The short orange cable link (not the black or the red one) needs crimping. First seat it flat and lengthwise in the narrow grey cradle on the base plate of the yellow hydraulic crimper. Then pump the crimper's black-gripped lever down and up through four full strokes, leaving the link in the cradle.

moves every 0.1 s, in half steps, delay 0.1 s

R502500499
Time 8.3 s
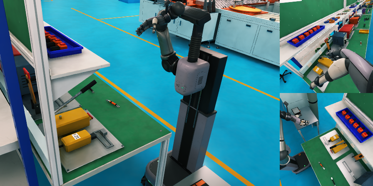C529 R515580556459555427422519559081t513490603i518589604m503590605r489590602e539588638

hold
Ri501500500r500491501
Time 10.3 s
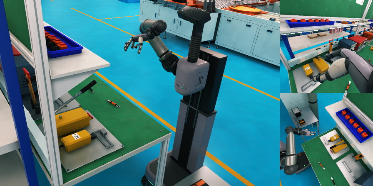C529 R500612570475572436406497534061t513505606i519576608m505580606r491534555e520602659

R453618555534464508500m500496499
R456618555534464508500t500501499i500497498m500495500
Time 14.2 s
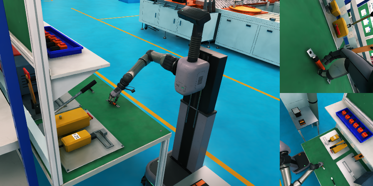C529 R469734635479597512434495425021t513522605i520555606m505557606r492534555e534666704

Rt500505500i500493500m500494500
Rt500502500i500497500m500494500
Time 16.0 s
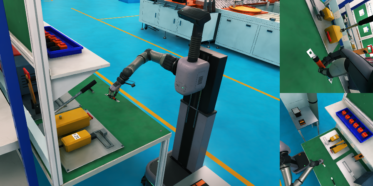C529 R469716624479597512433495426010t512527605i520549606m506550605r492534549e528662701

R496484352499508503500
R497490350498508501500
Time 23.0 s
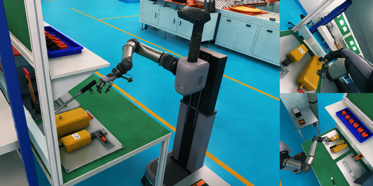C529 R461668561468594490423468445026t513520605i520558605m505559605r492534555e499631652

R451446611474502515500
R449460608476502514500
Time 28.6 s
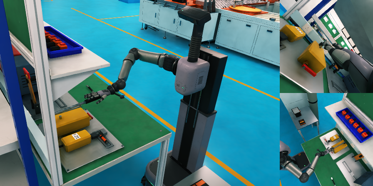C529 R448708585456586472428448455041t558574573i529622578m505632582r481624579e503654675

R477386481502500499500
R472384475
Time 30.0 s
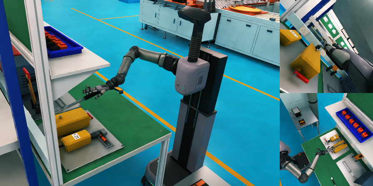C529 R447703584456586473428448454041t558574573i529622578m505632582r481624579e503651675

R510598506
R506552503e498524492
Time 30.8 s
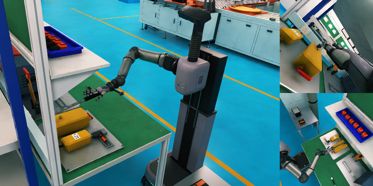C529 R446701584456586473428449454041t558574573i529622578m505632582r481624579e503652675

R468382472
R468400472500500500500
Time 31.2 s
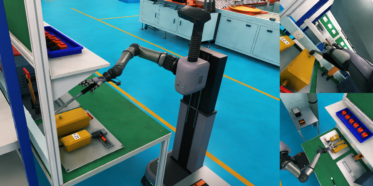C529 R441683580457586473427450454041t558574573i529622578m505632582r481624579e502645674

R506510503
R523554517
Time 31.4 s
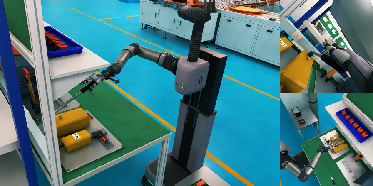C529 R440680579457586473427450454041t558574573i529622578m505632582r481624579e502644672

R533586525e507538521
R537616527498500501500e506546519
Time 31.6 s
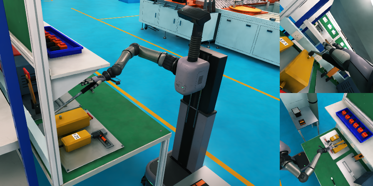C529 R442684581457586473427449454041t558574573i529622578m505632582r481624579e502644673

R536634526e503550512
R531640522
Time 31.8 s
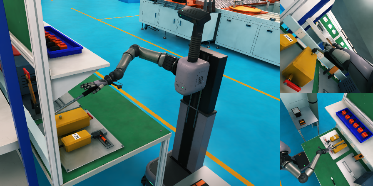C529 R444693583457586473427449454041t558574573i529622578m505632582r481624579e503648675

R523638517499500503500
R516624512
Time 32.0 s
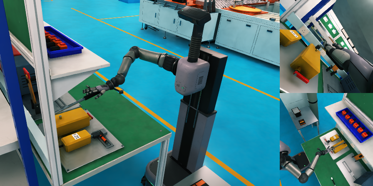C529 R447702584456586473427449454041t558574573i529622578m505632582r481624579e503651675

R510600506
R505552501
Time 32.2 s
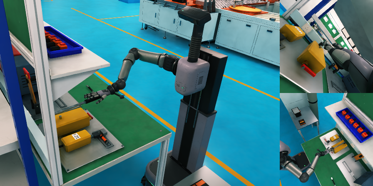C529 R448711585456585473428448454041t558574573i529622578m505632582r481624579e502654674

R502502499
R498460497499500498500
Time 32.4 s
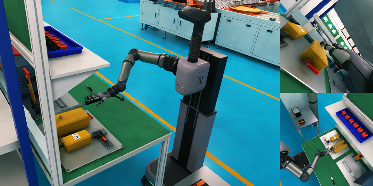C529 R448713586455585473428448454041t558574573i529622578m505632582r481624579e502655673

R493422492
R485392486500500500500
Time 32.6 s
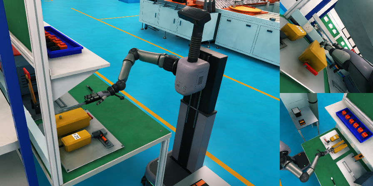C529 R448709585456586473428448454041t558574573i529622578m505632582r481624579e502654674

R477378481e505472509
R472376475500500500500e501466497
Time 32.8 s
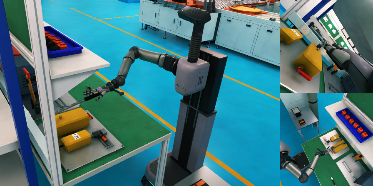C529 R446701584456586473427449454041t558574573i529622578m505632582r481624579e503651675

R468382472e495466482
R470400471500500500500e494466481
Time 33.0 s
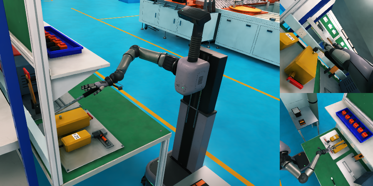C529 R444691582457586473427449454041t558574573i529622578m505632582r481624579e503649675

R474422475
R490466490
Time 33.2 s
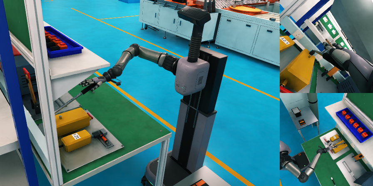C529 R441683580457586473427450454041t558574573i529622578m505632582r481624579e502646674

R506510503
R523554517
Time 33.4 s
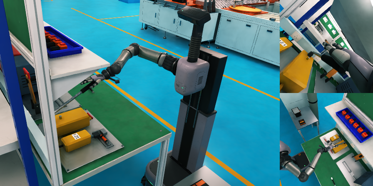C529 R440680579457586473427450454041t558574573i529622578m505632582r481624579e502644672

R533588525
R537618527498500501500
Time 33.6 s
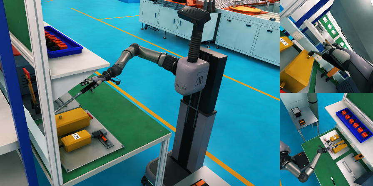C529 R442684581457586473427449454041t558574573i529622578m505632582r481624579e502645673

R536634526
R529640523
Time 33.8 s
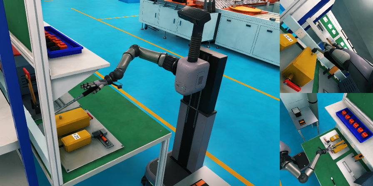C529 R445693583457586473427449454041t558574573i529622578m505632582r481624579e503648675

R523638517498500501500
R515624510
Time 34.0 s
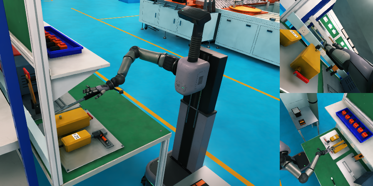C529 R447702585456586473427449454041t558574573i529622578m505632582r481624579e503651675

R510600506498500501500
R505554501
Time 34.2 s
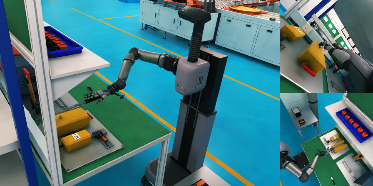C529 R448711585456585473428448455041t558574573i529622578m505632582r481624579e502653674

R502504499
R498464497e508494514
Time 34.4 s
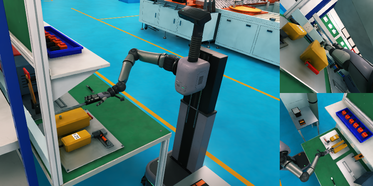C529 R448713586456585472428448455041t558574573i529622578m505632582r481624579e502655673

R492426493500500500500e512486516
R486396487
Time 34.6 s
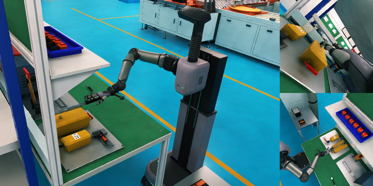C529 R448710585456586472428448454041t558574573i529622578m505632582r481624579e502654674

R480382481
R473380476500500500500
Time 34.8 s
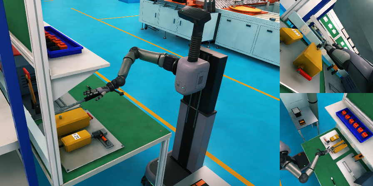C529 R447701584456586473427449454041t558574573i529622578m505632582r481624579e503652675

R469386474
R471402473500500500500
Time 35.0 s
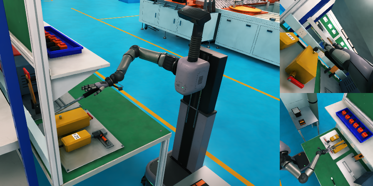C529 R444691583457586473427449454041t558574573i529622578m505632582r481624579e503649675

R474422475
R484450484500500500500
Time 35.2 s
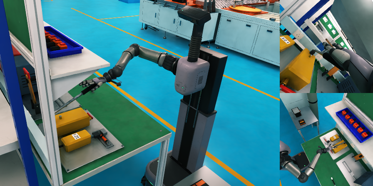C529 R442684581457586473427449454041t558574573i529622578m505632582r481624579e503646674

hold
hold
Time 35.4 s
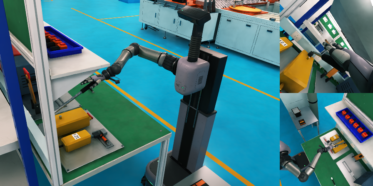C529 R440680579457586473427450454041t558574573i529622578m505632582r481624579e502644672

hold
hold
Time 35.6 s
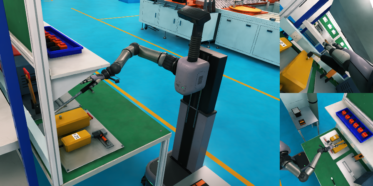C529 R440680579457586473427450454041t558574573i529622578m505632582r481624579e502643672

hold
R511480507
R526462517
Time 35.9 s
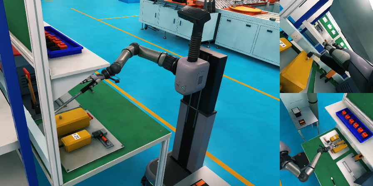C529 R440679579457586473427449454041t558574573i529622578m505632582r481624579e502643672

R550444538
R570438554
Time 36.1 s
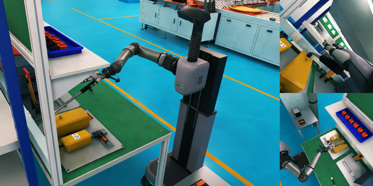C529 R441677580457586473427449454041t558574573i529622578m505632582r481624579e503643674

R587444568
R592454572
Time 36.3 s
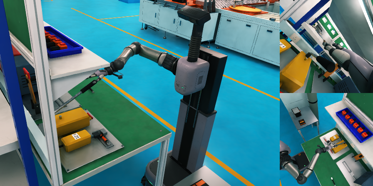C529 R446672584457586473427449454041t558574573i529622578m505632582r481624579e505644678

R585468564
R567476549
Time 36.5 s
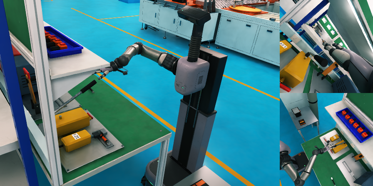C529 R453668590457586473427449454041t558574573i529622578m505632582r481624579e510646685

R543486531
hold
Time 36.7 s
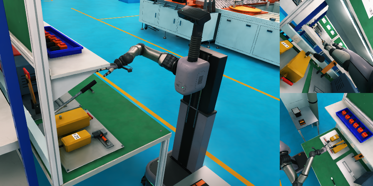C529 R459666594457586473427449454041t558574573i529622578m505632582r481624579e513650690

hold
hold
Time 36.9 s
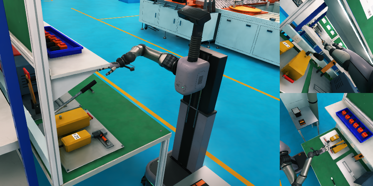C529 R461665596457586473427449454041t558574573i529622578m505632582r481624579e515651691

hold
hold
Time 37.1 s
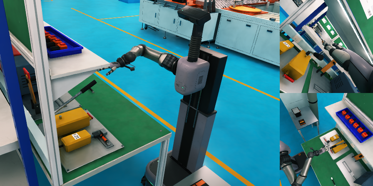C529 R461665596457586473427449454041t558574573i529622578m505632582r481624579e515651692

hold
hold
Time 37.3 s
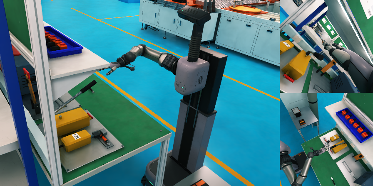C529 R461665596457586473427449454041t558574573i529622578m505632582r481624579e515651692

hold
hold
